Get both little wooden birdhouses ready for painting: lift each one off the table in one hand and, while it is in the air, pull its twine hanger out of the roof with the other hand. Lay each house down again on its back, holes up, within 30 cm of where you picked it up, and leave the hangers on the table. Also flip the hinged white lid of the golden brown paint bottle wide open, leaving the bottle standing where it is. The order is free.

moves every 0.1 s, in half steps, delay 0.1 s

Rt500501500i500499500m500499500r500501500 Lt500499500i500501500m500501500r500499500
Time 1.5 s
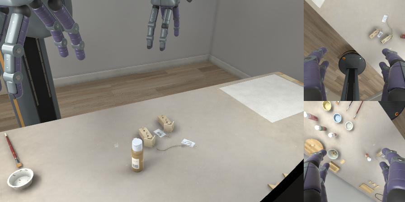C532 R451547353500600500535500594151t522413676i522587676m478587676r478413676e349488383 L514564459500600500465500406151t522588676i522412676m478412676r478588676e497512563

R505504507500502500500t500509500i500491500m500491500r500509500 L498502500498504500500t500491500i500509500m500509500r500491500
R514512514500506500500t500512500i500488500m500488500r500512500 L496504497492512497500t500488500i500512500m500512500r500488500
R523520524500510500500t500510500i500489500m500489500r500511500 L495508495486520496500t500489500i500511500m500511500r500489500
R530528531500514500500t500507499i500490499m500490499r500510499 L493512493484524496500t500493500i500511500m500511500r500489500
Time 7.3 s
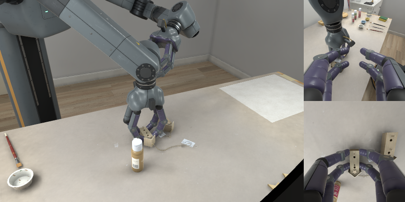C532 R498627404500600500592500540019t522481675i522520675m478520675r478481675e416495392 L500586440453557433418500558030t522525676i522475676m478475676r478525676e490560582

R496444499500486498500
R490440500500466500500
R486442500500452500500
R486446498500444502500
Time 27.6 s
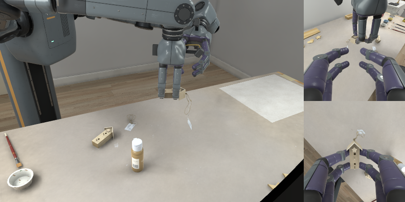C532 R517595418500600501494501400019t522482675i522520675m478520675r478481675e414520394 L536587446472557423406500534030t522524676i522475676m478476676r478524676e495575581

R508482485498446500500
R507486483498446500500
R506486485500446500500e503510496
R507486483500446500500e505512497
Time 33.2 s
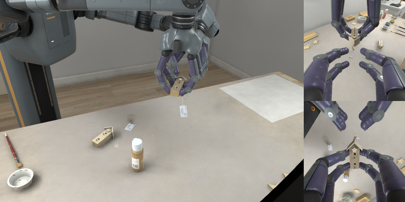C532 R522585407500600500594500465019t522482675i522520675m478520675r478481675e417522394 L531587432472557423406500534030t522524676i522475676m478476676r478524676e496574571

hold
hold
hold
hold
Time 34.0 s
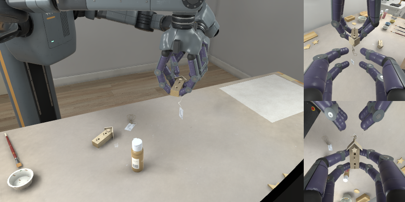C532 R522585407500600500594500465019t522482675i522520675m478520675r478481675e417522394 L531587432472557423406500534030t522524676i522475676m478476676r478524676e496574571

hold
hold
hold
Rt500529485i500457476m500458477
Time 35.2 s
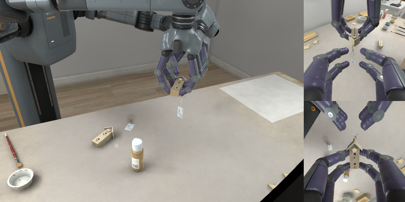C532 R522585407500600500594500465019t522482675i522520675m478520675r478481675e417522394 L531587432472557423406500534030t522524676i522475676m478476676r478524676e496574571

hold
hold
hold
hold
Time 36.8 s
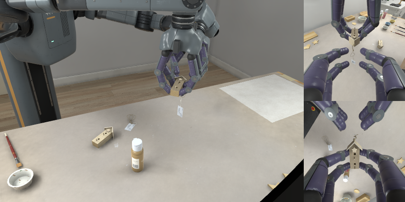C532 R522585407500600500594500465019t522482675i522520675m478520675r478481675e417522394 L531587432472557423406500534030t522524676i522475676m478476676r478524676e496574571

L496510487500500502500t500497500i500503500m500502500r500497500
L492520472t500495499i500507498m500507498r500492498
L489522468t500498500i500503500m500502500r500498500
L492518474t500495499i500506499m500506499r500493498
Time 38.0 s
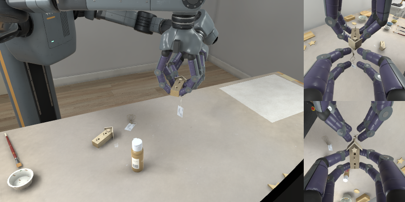C532 R522585407500600500594500465019t522482675i522520675m478520675r478481675e417522394 L529592425472557423406500534013t522515676i522483676m478483676r478516676e495576566

Lt500495500i500504500m500505500r500495500
Lt500495500i500504500r500495500
Lt500495500i500504500m500505500r500495500
Lt500495500i500505500m500505500r500495500
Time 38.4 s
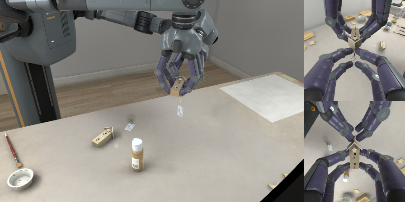C532 R522585407500600500594500465019t522482675i522520675m478520675r478481675e417522394 L529592425472557423406500534002t522509676i522488676m478488676r478510676e495576566

Lt500501500i500505500m500505500r500495500
Lt500501499i500505500m500505500r500494500
L500500502i500506499m500506499
R500498500 L499500504i500503500m500507499
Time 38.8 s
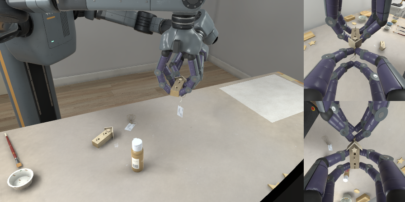C532 R522585407500600500594500465019t522481675i522520675m478520675r478481675e417522394 L529592425472557423406500534000t522509676i522492676m478491677r478507678e495576566

L501500506t500493497i500509496m500511495r500489494
L503500509r500488494
L506498515t500492497i500510495m500512494r500487494
L507498519i500510495m500513494r500486494
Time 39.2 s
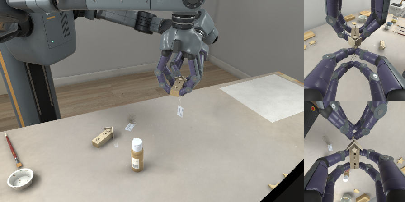C532 R522585407500600500594500465019t522482675i522520675m478520675r478481675e417522394 L530592427472557423406500534000t522508675i522494676m478492677r478506677e495576567

L509498524t500492497i500512495m500514494r500485493e501496522
L510498528t500491496i500513494m500516493r500483492
L512496530t500490496i500514493m500517492r500482491
L510496528t500490495i500516492m500518491
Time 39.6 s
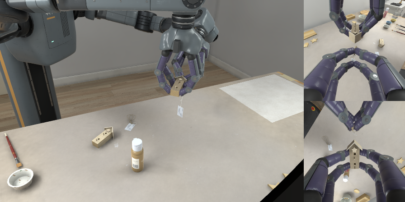C532 R522585407500600500594500465019t522482675i522520675m478520675r478481675e417522394 L532591432472557423406500534000t522507676i522493676m478492677r478506677e496576571

L509498522t500489495i500517492m500519491r500480490
L505498517t500488494i500518491m500520490r500479489
Lt500487494i500519490m500521489r500478488
Li500520490m500522489r500477488
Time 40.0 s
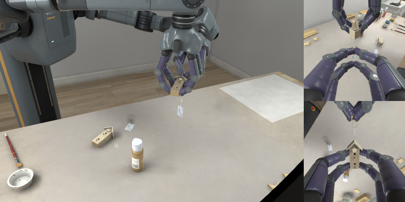C532 R522585407500600500594500465019t522482675i522520675m478520675r478481675e417522394 L534591437472557423406500534000t522507676i522493676m478492677r478506677e496576575

Lt500486493i500521489m500523488r500476487
Lt500485492i500522488m500525487r500475486
Lt500484492i500524487m500526486r500474485
Lm500527486r500473485
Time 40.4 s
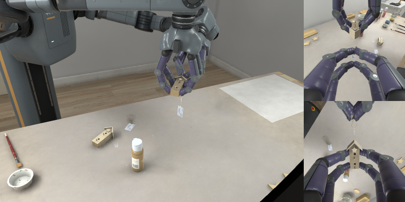C532 R522585407500600500594500465019t522482675i522520675m478520675r478481675e417522394 L533591437472557423406500534000t522507675i522493676m478492677r478505677e496576575

Lt500483491i500526486m500528485r500472484
Lt500482491i500527485m500529484r500471483
Lt500481490i500528484m500530483r500469482
Li500529483m500531482r500468481
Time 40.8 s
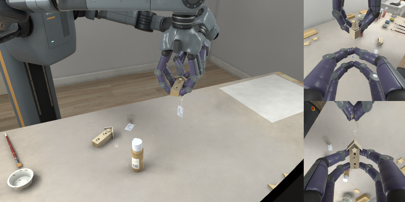C532 R522585407500600500594500465019t522482675i522520675m478520675r478481675e417522394 L534591437472557423406500534000t522507675i522494676m478492676r478505677e496576575

Lt500480489i500530482m500532481
Lt500479488i500531481m500533480r500467479
Lt500478488i500532481m500534480r500466479
Li500533480m500535479r500465478
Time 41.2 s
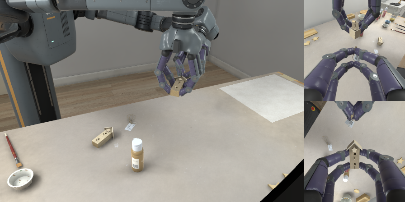C532 R522585407500600500594500465019t522482675i522520675m478520675r478481675e417522394 L534591437472557423406500534000t522507675i522494676m478493676r478505676e496576575

Lt500477487i500534479m500536478r500464477
Lt500476487i500535478m500537477r500463476
Lt500476486i500536477m500538476r500462475
Lt500475485i500537476m500539475r500461474
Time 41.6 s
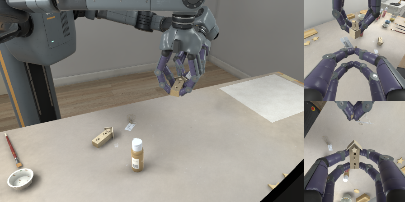C532 R522585407500600500594500465019t522482675i522520675m478520675r478481675e417522394 L534591437472557423406500534000t522506675i522494676m478493676r478505676e496576575

Lt500474485i500538475m500539474r500460473
Lt500474484i500538474m500540473r500459472
Lt500473484i500539473m500541472r500458471
Lt500472483i500540472m500542471r500457470
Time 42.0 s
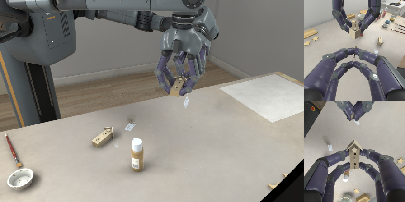C532 R522585407500600500594500465019t522482675i522520675m478520675r478481675e417522394 L534591437472557423406500534000t522506675i522494675m478493676r478505676e496576575

Li500541472m500543471r500457469
hold
Lm500543470
hold
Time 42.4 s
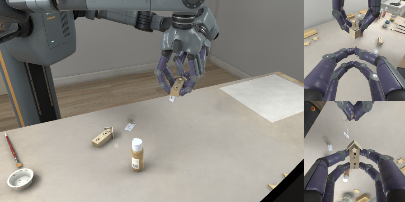C532 R522585407500600500594500465019t522482675i522520675m478520675r478481675e417522394 L534591437472557423406500534000t522506675i522494675m478493676r478505676e496576575

hold
hold
hold
hold
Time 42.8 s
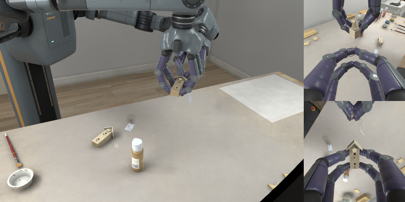C532 R522585407500600500594500465019t522482675i522520675m478520675r478481675e417522394 L534591437472557423406500534000t522506675i522494675m478493676r478505676e496576575

hold
hold
hold
hold
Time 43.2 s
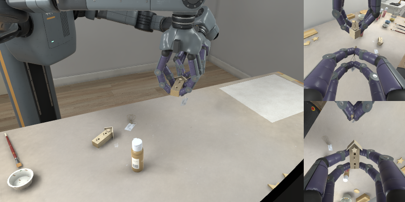C532 R522585407500600500594500465019t522482675i522520675m478520675r478481675e417522394 L534591437472557423406500534000t522506675i522494675m478493676r478505676e496576575

hold
hold
hold
hold
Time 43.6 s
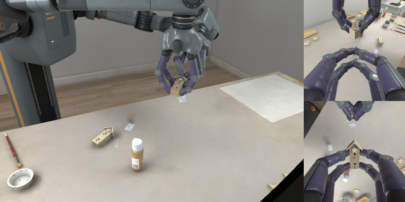C532 R522585407500600500594500465019t522482675i522520675m478520675r478481675e417522394 L534591437472557423406500534000t522506675i522494675m478493676r478505676e496576575

hold
hold
hold
hold
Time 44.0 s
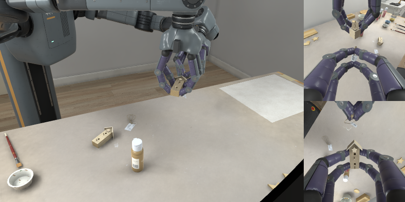C532 R522585407500600500594500465019t522482675i522520675m478520675r478481675e417522394 L534591437472557423406500534000t522506675i522494675m478493676r478505676e496576575

hold
hold
hold
hold
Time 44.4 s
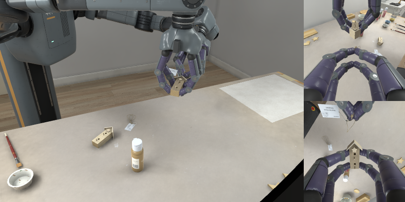C532 R522585407500600500594500465019t522482675i522520675m478520675r478481675e417522394 L534591437472557423406500534000t522506675i522494675m478493676r478505676e496576575

hold
hold
hold
hold
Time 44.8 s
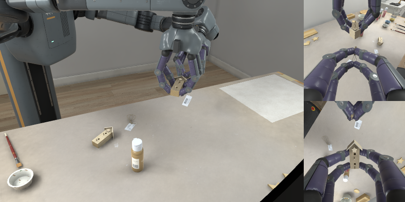C532 R522585407500600500594500465019t522482675i522520675m478520675r478481675e417522394 L534591437472557423406500534000t522506675i522494675m478493676r478505676e496576575

hold
hold
hold
hold
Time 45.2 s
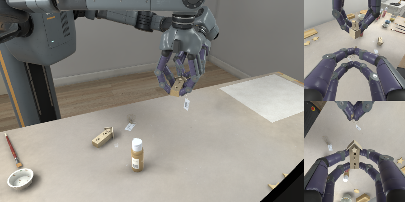C532 R522585407500600500594500465019t522482675i522520675m478520675r478481675e417522394 L534591437472557423406500534000t522506675i522494675m478493676r478505676e496576575

hold
hold
hold
hold
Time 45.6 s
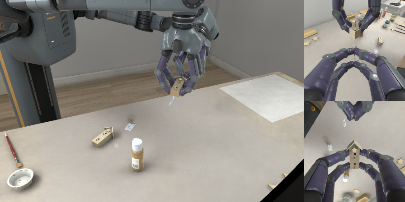C532 R522585407500600500594500465019t522482675i522520675m478520675r478481675e417522394 L534591437472557423406500534000t522506675i522494675m478493676r478505676e496576575

hold
hold
Rt500529486i500457475
hold
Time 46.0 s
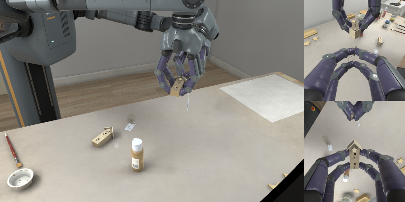C532 R522585407500600500594500465019t522482675i522520675m478520675r478481675e417522394 L534591437472557423406500534000t522506675i522494675m478493676r478505676e496576575

hold
hold
hold
hold
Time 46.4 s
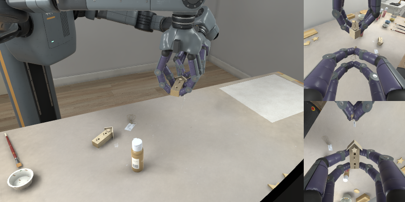C532 R522585407500600500594500465019t522481675i522520675m478520675r478481675e417522394 L534591437472557423406500534000t522506675i522494675m478493676r478505676e496576575

hold
hold
hold
hold
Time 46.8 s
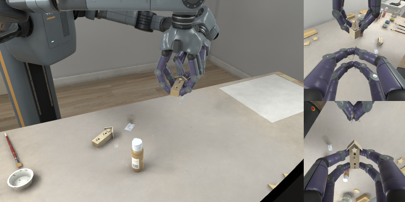C532 R522585407500600500594500465019t522481675i522520675m478520675r478481675e417522394 L534591437472557423406500534000t522506675i522494675m478493676r478505676e496576575

hold
hold
hold
hold
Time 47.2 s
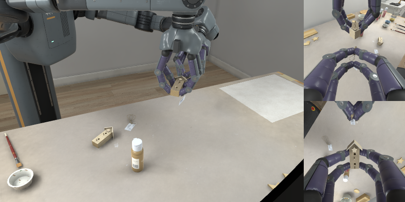C532 R522585407500600500594500465019t522481675i522520675m478520675r478481675e417522394 L534591437472557423406500534000t522506675i522494675m478493676r478505676e496576575

hold
hold
hold
hold
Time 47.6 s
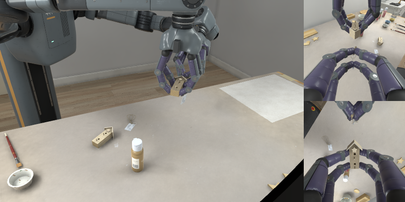C532 R522585407500600500594500465019t522481675i522520675m478520675r478481675e417522394 L534591437472557423406500534000t522506675i522494675m478493676r478505676e496576575

hold
hold
hold
hold
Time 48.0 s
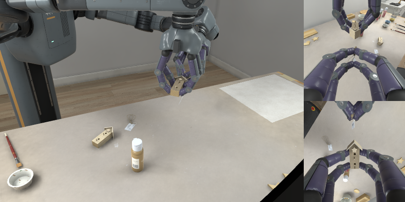C532 R522585407500600500594500465019t522481675i522520675m478520675r478481675e417522394 L534591437472557423406500534000t522506675i522494675m478493676r478505676e496576575

hold
hold
hold
hold
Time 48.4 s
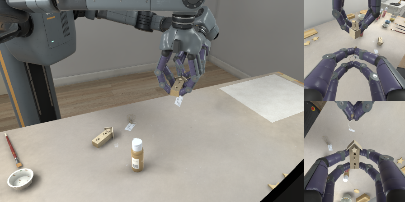C532 R522585407500600500594500465019t522481675i522520675m478520675r478481675e417522394 L534591437472557423406500534000t522506675i522494675m478493676r478505676e496576575

hold
hold
hold
hold
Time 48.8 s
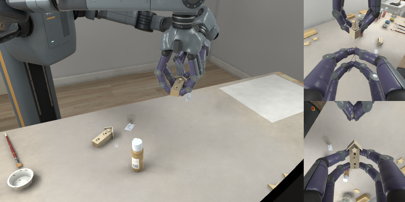C532 R522585407500600500594500465019t522481675i522520675m478520675r478481675e417522394 L534591437472557423406500534000t522506675i522494675m478493676r478505676e496576575

hold
hold
hold
hold
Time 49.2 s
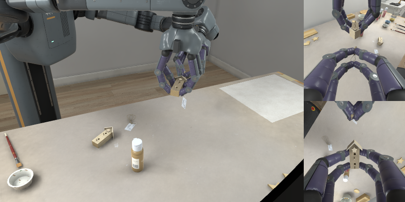C532 R522585407500600500594500465019t522481675i522520675m478520675r478481675e417522394 L534591437472557423406500534000t522506675i522494675m478493676r478505676e496576575

hold
hold
hold
hold
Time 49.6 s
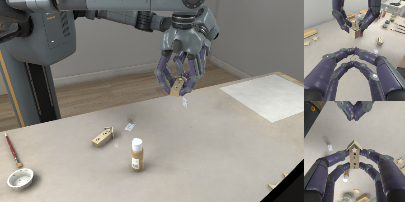C532 R522585407500600500594500465019t522481675i522520675m478520675r478481675e417522394 L534591437472557423406500534000t522506675i522494675m478493676r478505676e496576575

hold
R500504500 L500502502500498500500
R500524500500512500500 L498514502500494500500
R498546500500526500500 L496530501500488500500
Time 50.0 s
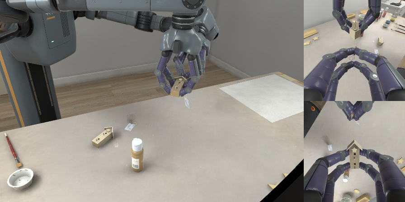C532 R522586407500600500593500464019t522481675i522520675m478520675r478481675e417523394 L534591437473557423406500533000t522506675i522494675m478493676r478505676e495576575

R500568500500536500500e500524490 L496546501500482500500
R500584500500544500500e504530488 L495552503498478500500
R500594502500548500500 L493558503498478500500
R500592500500548500500 L493560503500476500500
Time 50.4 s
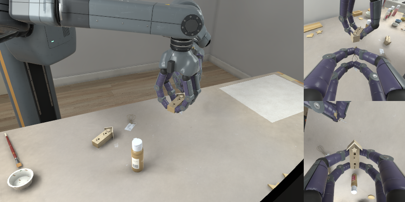C532 R522602407500600500578500438019t522481675i522520675m478520675r478481675e418527393 L533602437484557419402500519000t522506675i522494675m478493676r478505676e494580582

R500586500500544498500e508508503 L493560503500476500500
R500576500498538498500e509500507 L493558503500476500500
R500556502498528498500e509498507 L493554503500478500500
R498540502500516500500e507496507 L493548503500482500500
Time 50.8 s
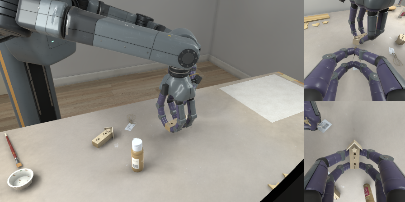C532 R522621407500600500555500416019t522481675i522520675m478520675r478481675e420530393 L532615438499557418400500501000t522506675i522494676m478493676r478505676e491584589

R498528500500508500500e505498505 L495536503500486500500
R498522500500502498500t500522491i500466483m500468485r500532485e502502500 L498524502500490498500i500540472m500542471r500457470
R498514500t500508497i500487495m500488496r500512496 L498512500t500482489i500528482m500530481r500470480
Rt500499500i500501500m500501500r500499500 L500504500500498500500t500502497i500503495m500504494r500497494
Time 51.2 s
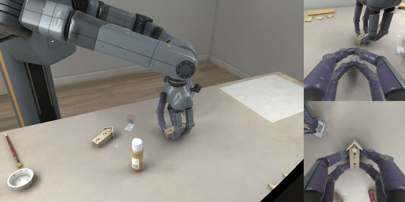C532 R522627407500600500550500413020t522481676i522520675m478520675r478481675e421530395 L532623438507557418400500491000t522506675i522494675m478493676r478505676e490585592

Rt500498500i500502500m500502500r500498500 Lt500516500i500484500m500485499r500517499
Rt500497500i500503500m500503500r500498500 Lt500518502i500480502m500483501r500519501
Rt500497500i500503500m500503500r500497500 Lt500516503i500481503
Rt500489500i500511500m500511500r500489500 Lt500505501i500492501
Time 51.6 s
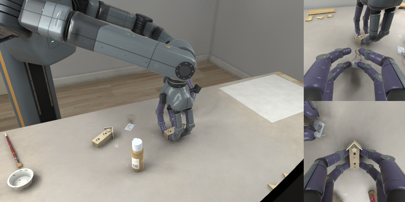C532 R522627407500600500550500414027t522478676i522523675m478523676r478478676e421530394 L532623438508557418400500491025t522523675i522479676m478479675r478520675e490585592

Ri500509500 Li500499500
Rt500493500m500507500r500492500 Lr500501500
Lt500499500
Rt500499500i500501500
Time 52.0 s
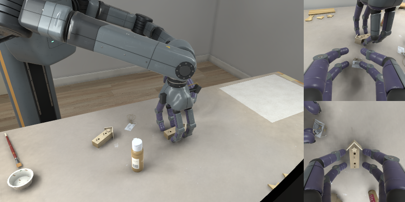C532 R522627407500600500550500414046t522467676i522533675m478533676r478467676e421530394 L532623438508557418400500491031t522525676i522475676m478476676r478524676e490585592

hold
hold
hold
hold
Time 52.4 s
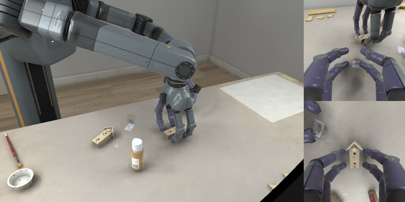C532 R522627407500600500550500414047t522467676i522533676m478533676r478467676e421530394 L532623438508557418400500491030t522525676i522475676m478476676r478525676e490585592

R500496500t500501500r500501500 L500496502t500501500i500499500m500499500r500501500
R502476500t500503500i500497500m500497500r500503500 L498476510502500500500t500509500i500491500m500491500r500509500
R502452500t500507498i500491498m500491498r500509498 L497452518t500514500i500486500m500486500r500514500
R495430493502500498500t500502500i500497500m500497500r500503500 L494438523
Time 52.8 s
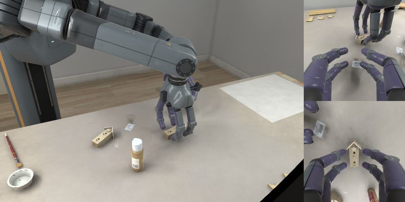C532 R523624407500600500550500414043t522469676i522531675m478532676r478469676e421529394 L532619439508557418400500490041t522530676i522470676m478471676r478529676e490584593

R485420481505502495500t500498501i500502501m500502501r500498501 L491440519500502500500i500494500
R470430459506502489500t500497501m500504501r500496501 L479452491494502499500
R457446439509502483500e409498450 L462470456490504500500e505498483
R448458427513504480500e397510446 L452492430488504500500
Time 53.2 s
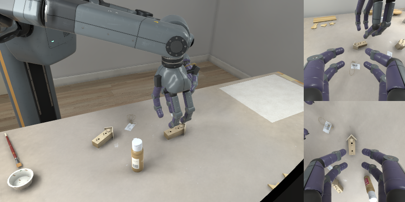C532 R518608401507600503550499413043t522469676i522531676m478531676r478469676e412523391 L528608440507555417400500492058t522539676i522462676m478462676r478538676e491580596

R446460427513504480500e395502458 L448508417484504500500
R448460431511502479500e400506466 L444516415482504499500
R449458434511502479500e404524469 L446514415482504499500
R451462434511502481500 L447516413484504500500
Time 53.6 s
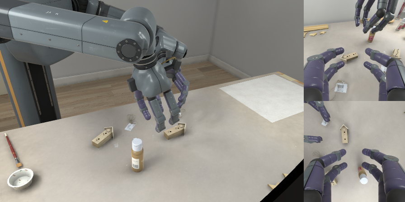C532 R507598385524596512547499412043t522469676i522531676m478532676r478469676e388525380 L517609421504545411400499495058t522539676i522462676m478461676r478539676e492584586

R455468434511502481500 L445516413484504500500
R463476450510502485500 L445516413482504499500
R475482468505502491500 L446516415482502499500
R490490484 L448516417482502499500
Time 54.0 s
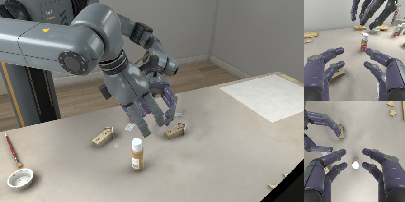C532 R499592373537591519546500411043t522469676i522531676m478532676r478469676e370533375 L504612401501534406400499499058t522539676i522462676m478461676r478539676e490592571

R499496496500500500500 L451516422484504500500
L461514437488502500500
L472508455490500498500
L487504480
